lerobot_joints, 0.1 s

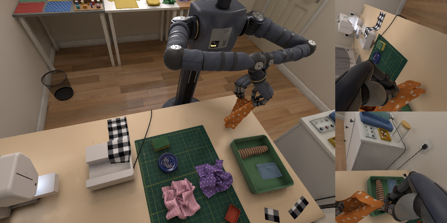R joints 100 28 -90 102 85 -60 30, 517 20 1098, -5 0 -100, 66 75 -4, 0, tips 17 37 125, 22 50 125, 3 47 125, -12 47 122, -28 49 109. L joints 79 48 -87 133 67 -57 -18, 399 62 989, 41 7 -91, 14 98 13, 0, tips 12 -45 124, 23 -48 125, 4 -52 127, -12 -47 122, -27 -49 109. Torso joints 729. Base. Camera 874 -573 1677, -54 23 -81, 28 96 8
{"right_j1.pos": 99.8, "right_j2.pos": 27.6, "right_j3.pos": -90.4, "right_j4.pos": 101.8, "right_j5.pos": 84.7, "right_j6.pos": -60.3, "right_j7.pos": 30.2, "right_grip.pos": 0, "right_thumb_x.pos": 17.4, "right_thumb_y.pos": 36.6, "right_thumb_z.pos": 125.3, "right_index_x.pos": 21.5, "right_index_y.pos": 49.8, "right_index_z.pos": 125.5, "right_middle_x.pos": 3.5, "right_middle_y.pos": 47.4, "right_middle_z.pos": 124.8, "right_ring_x.pos": -12.4, "right_ring_y.pos": 47.4, "right_ring_z.pos": 121.8, "right_little_x.pos": -27.6, "right_little_y.pos": 48.7, "right_little_z.pos": 109.1, "left_j1.pos": 78.7, "left_j2.pos": 48.0, "left_j3.pos": -87.3, "left_j4.pos": 133.4, "left_j5.pos": 67.1, "left_j6.pos": -57.1, "left_j7.pos": -17.9, "left_grip.pos": 0, "left_thumb_x.pos": 12.5, "left_thumb_y.pos": -44.8, "left_thumb_z.pos": 123.9, "left_index_x.pos": 22.6, "left_index_y.pos": -48.0, "left_index_z.pos": 124.9, "left_middle_x.pos": 3.9, "left_middle_y.pos": -51.8, "left_middle_z.pos": 126.8, "left_ring_x.pos": -12.3, "left_ring_y.pos": -47.1, "left_ring_z.pos": 122.0, "left_little_x.pos": -27.5, "left_little_y.pos": -49.0, "left_little_z.pos": 109.3, "t1.pos": 728.8, "forward.pos": 0.0, "left.pos": 0.0, "turn_left.pos": 0.0}

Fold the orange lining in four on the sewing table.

{"right_j1.pos": 97.6, "right_j2.pos": 27.6, "right_j3.pos": -89.1, "right_j4.pos": 99.5, "right_j5.pos": 88.4, "right_j6.pos": -58.9, "right_j7.pos": 19.6, "right_grip.pos": 0, "right_thumb_x.pos": 18.7, "right_thumb_y.pos": 67.7, "right_thumb_z.pos": 111.0, "right_index_x.pos": 18.9, "right_index_y.pos": 32.4, "right_index_z.pos": 118.0, "right_middle_x.pos": 4.9, "right_middle_y.pos": 40.5, "right_middle_z.pos": 121.0, "right_ring_x.pos": -12.4, "right_ring_y.pos": 47.6, "right_ring_z.pos": 121.8, "right_little_x.pos": -27.3, "right_little_y.pos": 49.1, "right_little_z.pos": 109.0, "left_j1.pos": 80.0, "left_j2.pos": 48.0, "left_j3.pos": -85.5, "left_j4.pos": 134.0, "left_j5.pos": 73.5, "left_j6.pos": -58.2, "left_j7.pos": -16.3, "left_grip.pos": 0, "left_thumb_x.pos": 18.0, "left_thumb_y.pos": -72.2, "left_thumb_z.pos": 110.5, "left_index_x.pos": 19.0, "left_index_y.pos": -33.8, "left_index_z.pos": 118.0, "left_middle_x.pos": 4.9, "left_middle_y.pos": -41.9, "left_middle_z.pos": 121.5, "left_ring_x.pos": -12.3, "left_ring_y.pos": -47.1, "left_ring_z.pos": 122.1, "left_little_x.pos": -27.0, "left_little_y.pos": -49.0, "left_little_z.pos": 109.2, "t1.pos": 728.8, "forward.pos": -0.1, "left.pos": 0.0, "turn_left.pos": 0.0}
